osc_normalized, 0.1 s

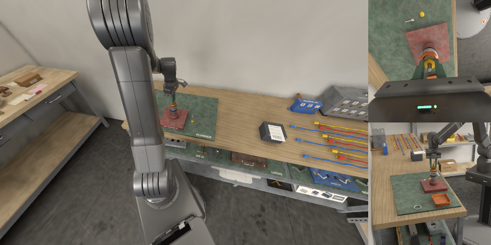R 470 -249 191, 0 0 -100, -66 75 0, 26. Base. Camera -101 -36 708, 56 -29 -77, -46 -89 0

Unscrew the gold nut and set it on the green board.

[-0.001, 0.000, 0.002, 0.000, 0.000, 0.333, 0.76, 0.000, 0.000, 0.000]
